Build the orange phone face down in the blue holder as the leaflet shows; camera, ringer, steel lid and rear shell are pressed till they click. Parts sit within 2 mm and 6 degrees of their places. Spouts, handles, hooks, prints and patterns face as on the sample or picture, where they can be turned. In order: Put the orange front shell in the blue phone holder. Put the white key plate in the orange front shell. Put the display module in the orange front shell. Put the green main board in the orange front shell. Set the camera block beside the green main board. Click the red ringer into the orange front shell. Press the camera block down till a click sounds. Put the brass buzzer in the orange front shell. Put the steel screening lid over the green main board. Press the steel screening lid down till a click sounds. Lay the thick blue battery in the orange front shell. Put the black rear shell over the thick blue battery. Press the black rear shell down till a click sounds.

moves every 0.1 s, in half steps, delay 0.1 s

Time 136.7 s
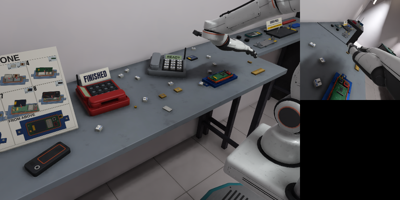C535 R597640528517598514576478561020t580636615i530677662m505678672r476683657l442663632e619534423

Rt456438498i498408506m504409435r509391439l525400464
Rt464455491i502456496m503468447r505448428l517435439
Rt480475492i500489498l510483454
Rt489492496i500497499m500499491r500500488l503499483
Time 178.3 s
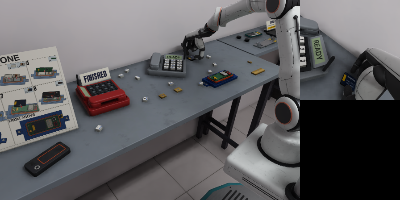C535 R562654581500600500440500580025t523534654i524599656m509562606r486557594l470556585e611549465

R500508498
R502508498
R502508498
R502508498
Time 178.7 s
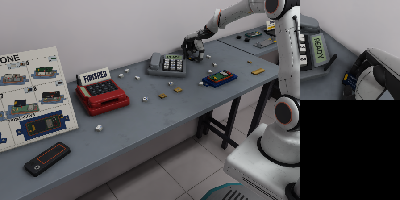C535 R562657581500600500440500580025t523534654i524599656m509562606r486557594l470556585e611550466

R500498498i500501500
hold
R502498498
hold
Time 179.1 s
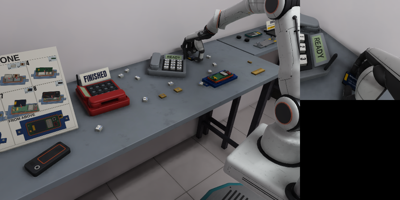C535 R562657581500600500440500580026t524533654i524600656m509562606r486557594l470556585e611550466

hold
Ri499500501
hold
R502496498
R502494498t500502500
Rt501507500i501495500
hold
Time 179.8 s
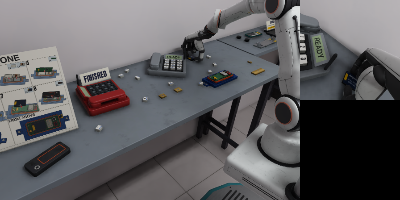C535 R562656581500600500440500580025t524534654i523600657m509562606r486557594l470556585e611550466

Ri501494500
Rt499498500i500499499
Rt499501499i500496498m500500498r500500498l500500498
Rt500502499m500500496r500500496l501501497
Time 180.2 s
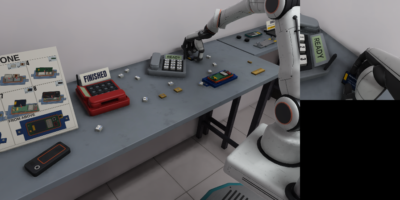C535 R562656581500600500440500580020t524537655i524595657m509562605r486557594l470556585e611550466

Rt501504499m500500495r500500496l501501496
Ri501497499m500500496r500501496
Rm500500497r500501497l500500498
hold
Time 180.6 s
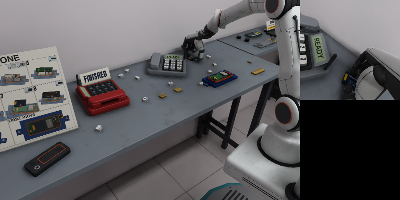C535 R562656581500600500440500580019t524538654i524594656m509562600r486557589l470557580e611550466

Rm500500498l500500499
Rr500501499
hold
R500496498
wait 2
R502496498t500505498i500496499r499500499l500500499
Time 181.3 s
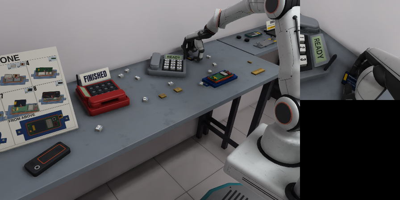C535 R562656581500600500440500580019t524538655i525594656m509562598r486559587l470557579e611550466

R501484496i500495499m500501499r499500498l500501498
R503472491t500506498m500501498
R510464474t501506498i501493498m500501497r500501498l501501498
R520468450500502500500t501507498m500500497r500501497l501500498
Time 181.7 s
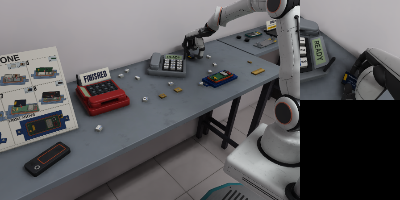C535 R563651578500600500440500580019t524538654i524594657m509563595r486559585l469558577e612547462

R528474426t501508497i501492497m500500497r500501497l501500498
R533484407
R534488403t501510497i502491497m500501497r500501498l500501498
R534490403
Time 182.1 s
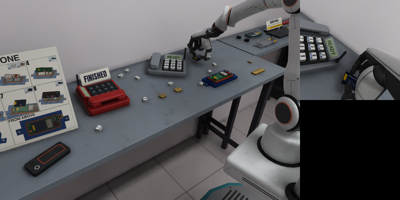C535 R568648563499600501441499581019t524538654i524594657m509563593r486559582l469558575e616541450

R536490403498500498500m500501498r500501498l500501498
R536490403
R534490405
R534490403
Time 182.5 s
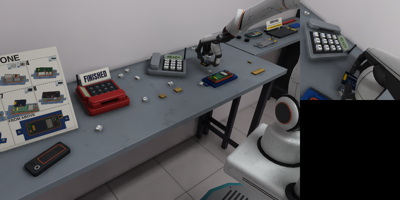C535 R576645542499600502441498581019t524539655i525594657m509564590r486560580l469559573e621535430

R535492407i501490496m500500499r499501499
R531498418498502498500
R524506437
R517510455
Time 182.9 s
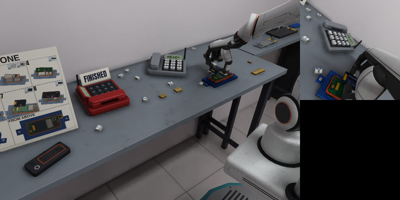C535 R583645521499600502443498582019t525539655i524594657m509564589r485561580l469559573e627534406

R508508478
hold
hold
hold
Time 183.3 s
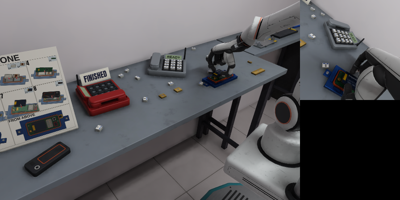C535 R584646518500600501442499582019t525539655i524594657m509564589r485561580l469559573e627535403

hold
R500498500498500500500
R502500500496498503500
R502506502495498505500
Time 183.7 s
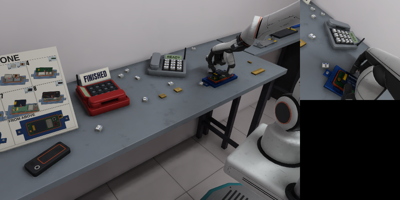C535 R584646518499600499442500581019t525539655i524594657m509564589r485561580l469559573e627534404

R503508504493498509500
R502508502491496510500
R504508501495498507500
R502510500
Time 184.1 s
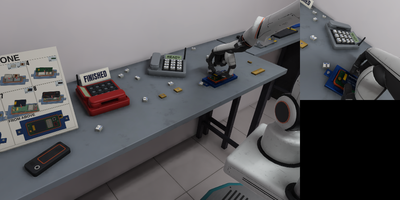C535 R585648518493600495440500580019t525539655i524594657m509564589r485561580l469559573e626534409

R502510500
R500508500
R500508500
R500510498
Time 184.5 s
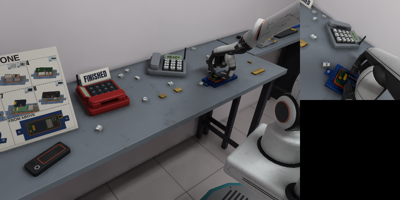C535 R585650519493600495440500580019t525538655i524594657m509564589r485561580l469559573e625534410

R500498500
hold
R500500500
hold
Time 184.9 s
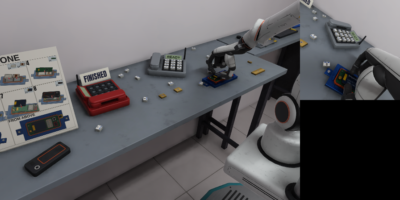C535 R585650519493600495440500580019t525538655i524594657m509564589r485561580l469559573e625534410

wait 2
Rt500508497i501492497
Rt500504499i500497499
Rt500499500i500501500
hold
Rt500498500i500502500
Rt500497500i500503500
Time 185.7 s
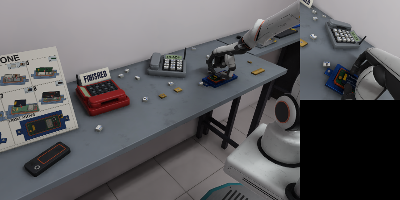C535 R585650519493600495440500580021t525538655i524595657m509564589r485561580l469559573e625534410

Rt500497500i500503500
Rt499498500m500498507r501497504l501497504
Rm500499508r501496506l501497505
Rm500500508r500498509l501498508
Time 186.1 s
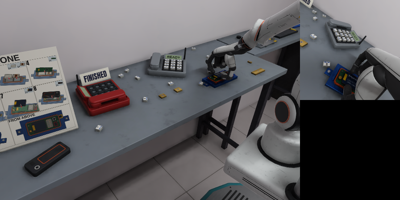C535 R585650519493600495440500580024t524535655i524598657m509562593r486559582l469557575e625534410

Rm500500508r500499505l501499506
Rm500499507r500500503l501500505
Rm500499505r500500503
Rm500500503r500500503l500500503
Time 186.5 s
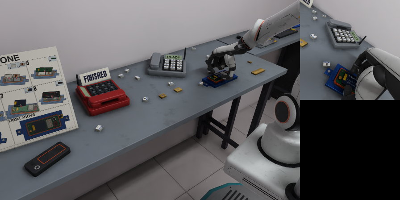C535 R585650519493600495440500580024t524534655i524598657m509562603r486557589l470556582e625534410

Rr500500503
Rr500500502
hold
Rr500500501
hold
R500500500
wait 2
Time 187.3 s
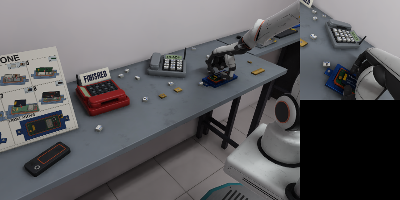C535 R585650519493600495440500580025t524534655i524598657m509562606r486557594l469556585e625534410

R500474500
R500454500
R502464498
hold
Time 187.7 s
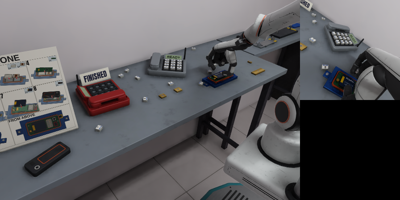C535 R585644519493600495440500580025t524534655i524598657m509562606r486557594l469556585e626534407

hold
hold
hold
R500498500t500497505i499506507m499500506
Rt500484516i501521518m498502528
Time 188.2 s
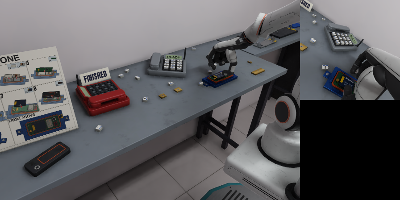C535 R585644518493600495440500580025t524534655i524599657m509562606r486557594l469556585e626534406

Rt500469521i502538519m498531558
Rt502457513i505540510m500576561
Rt499469504i507524502m502572538
Rt498485499i507505500m502546510
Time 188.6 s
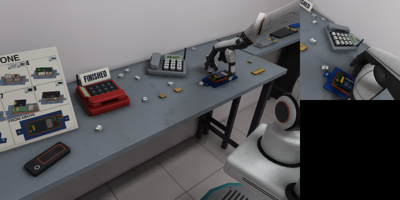C535 R585643518493600495440500580127t524489677i529647677m508628678r486557594l469556585e626534406

Rt497495499i505501500m501521500
hold
hold
R500486500t500502501i500498501m500497500
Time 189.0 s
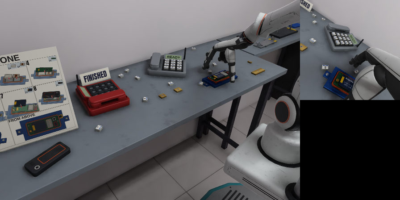C535 R585643518493600495440500580136t521485675i534648677m509649678r486557594l469556585e626534406

R495474497500498500500t500503501i500497501m500497500
R476474480500496500500
R453482461500496500500t500504501i500498500m500498500
R436490446500494500500t500509501i500493500m500493500
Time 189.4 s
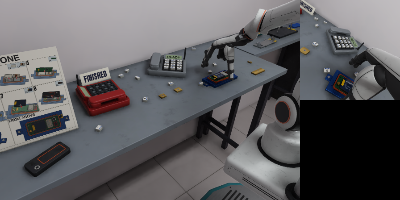C535 R579639514493600495439500579135t522488676i533644679m509645678r486557594l469556585e628535401

R424498438500492500500t500512500i500490500m500488500
R419502433500492500500t500510500i500490500m500488500
R419502433500490502500t500509500i500490500m500488500
R422502434500490502500t499511500i500490500m500488500
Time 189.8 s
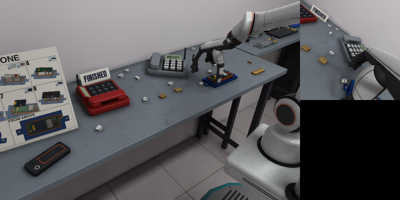C535 R565639502495600495435500576110t522501677i533632679m509632678r486557594l469556585e633536397

R419502433500492502500t500510500i500491500m500488500
R418502433500492502500t500509500i500491500m500488500
R418502433498490502500t500509500i500490500m500489500
R420502435498490502500t500509500i500490500m500495500
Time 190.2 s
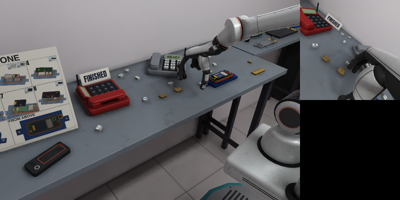C535 R547639488496600496430500571083t522513677i533620679m509616678r486557594l469556585e640537398

R419502433498492502500t500507500i500496500m500497500
R419502433498492500500t500502500i500497500
R419502433498492500500t500498500
R419504433500492502500t500503499i500496499m500497499r500500499l501500498
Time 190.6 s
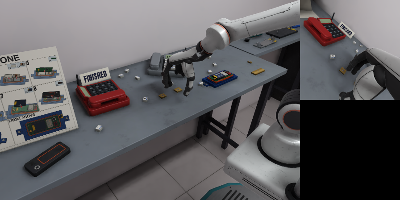C535 R529640473497600496425500567070t521521677i533612679m509612678r486557594l469556585e641536405

R419504433500490502500t500502500i500499500m500499500r499500500l501500500
R421502432498490502500t500505500i500498500m500498500l501500499
R420502435498492502500t500499500i501501500m500501500r500500501l500500501
R420502435498494502500t500499500
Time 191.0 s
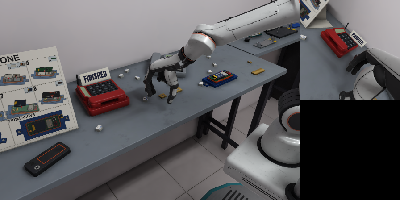C535 R509640457497600497421500561065t522523677i533610678m509610678r486557594l470556584e631534414

R419504433498496500500
R422502434
R422502434
R422502434500500502500
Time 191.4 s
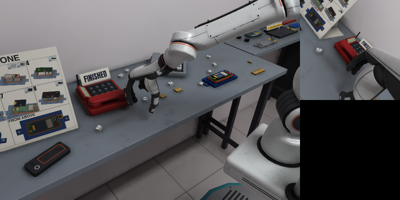C535 R491641442498600497420500560068t521522677i534611678m509611678r486557594l470556585e616534417

R422502436
R422502434
R422502436
R422502436500500500500
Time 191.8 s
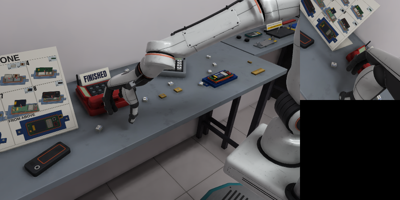C535 R476642429499600498420500560068t521522677i534611678m509611678r486557594l470556585e604536416

R424500438
R424500436500498502500
R422500434
R422500434500500502500
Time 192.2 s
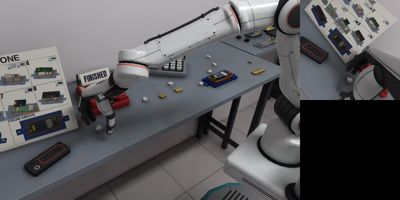C535 R456643413500600499420500559068t521522677i534611678m509611678r486557594l470556585e583544411

R422500436
R422500436500500502500
R424500436
R429500439
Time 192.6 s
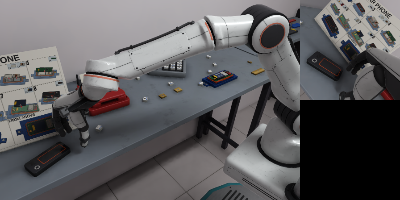C535 R438643398500600500420500560068t521522677i534611678m509611678r486557594l470556585e567555404

R434500444500498502500
R448500454
R464498470500500502500
R483496485
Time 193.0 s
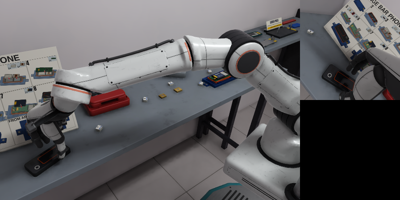C535 R426644388501600500420500560068t521522677i534611678m509611678r486557594l470556585e556569399

hold
R502496502
hold
hold
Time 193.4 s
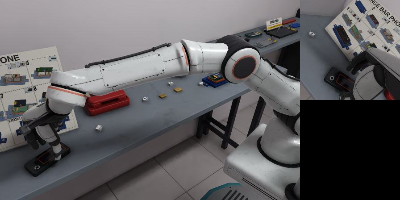C535 R425644388500600500420500559068t521522677i534611678m509611678r486557594l470556585e555569398

hold
R502496500
R502494502
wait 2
R504498499
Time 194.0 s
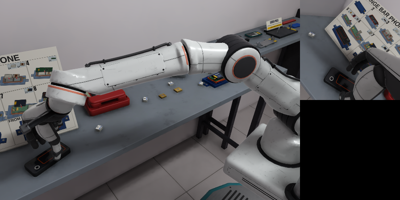C535 R426643388500600500420500559068t521522677i534611678m509611678r486557594l470556585e556569398

hold
R500504500
R496514501
R496522501
R498522500
R500518500
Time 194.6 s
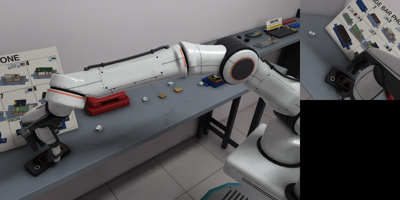C535 R424646388500600500420500559068t521522677i534611678m509611678r486557594l470556585e555571398

R502516500
R502512500
R502508500
R502504500
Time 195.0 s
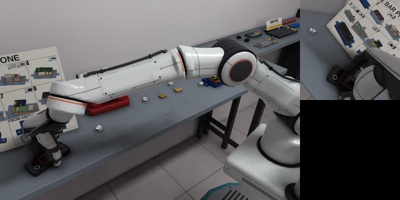C535 R424651388500600500420500559068t521522677i534611678m509611678r486557594l470556585e554572398

hold
hold
Rt500506500i500494500m500495500
Rt500512500i500489500m500489500
Rt500512500i500488500m500489500
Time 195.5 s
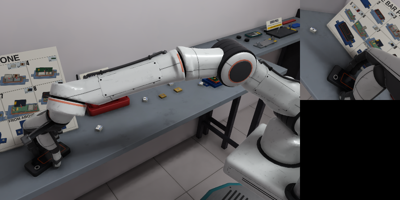C535 R424651388500600500420500559062t521524677i534607678m509608678r486557594l470556585e554572398

Rt500502499i499499500m501500500r500500499l500500499
Rt500505498i499500499m500501499r500500497l501500497
Rt501510498i499498499m500499499r500500496l501501496
Rt501509499m500497499r500500496l501501496
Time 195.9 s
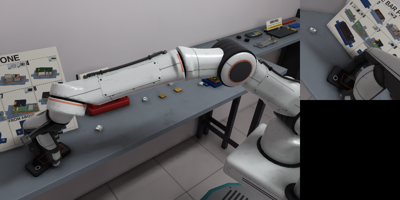C535 R424651388500600500420500560055t521528676i534604678m509605678r486557593l470556584e554572398

Rt501509499i500494499m500495499r500500496l501501496
Rr500500496l501501497
Rr500501496l500501497
Rr500501496l500501497
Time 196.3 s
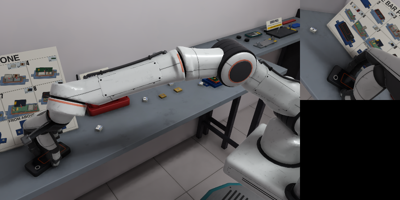C535 R424651388500600500420500559053t521529676i534604678m509604677r486557587l470557579e554572398

Rr500501496l500501497
hold
R504500501r499501497l500501497
hold
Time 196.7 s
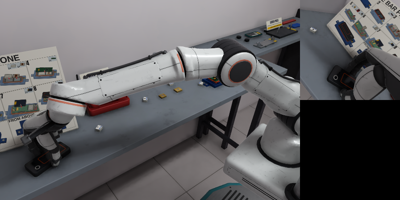C535 R424651388500600500420500559053t522529676i534604678m509604677r486558582l470558575e554572398

Rt500509499r499502498
hold
hold
R504486499r500502499
R507472503500502500500
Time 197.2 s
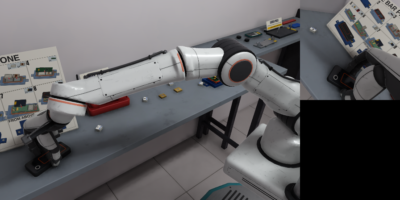C535 R424651388500600500420500560054t521529676i534604678m509604677r486560580l469559573e554571398

R519464515500512500500
R537470528500522500500
R553480540500528500500
R561488548500534500500
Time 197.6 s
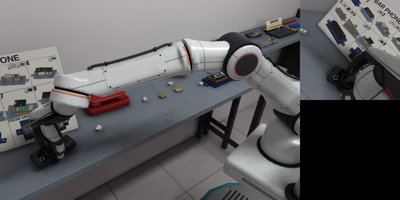C535 R430645392500600499427500568054t521529676i534603678m509604677r486561580l469559572e557568399

R564494552500538500500
R566496552502538498500
R566494552502538498500
R566494554502538498500
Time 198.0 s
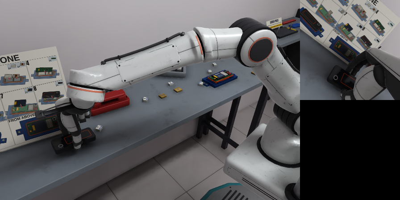C535 R445644404499600499452500588054t521529676i534603678m509604677r486561580l469559572e565558402

R564494554500538498500
R564496554499538496500
R564496552501538496500
R566496552502538498500
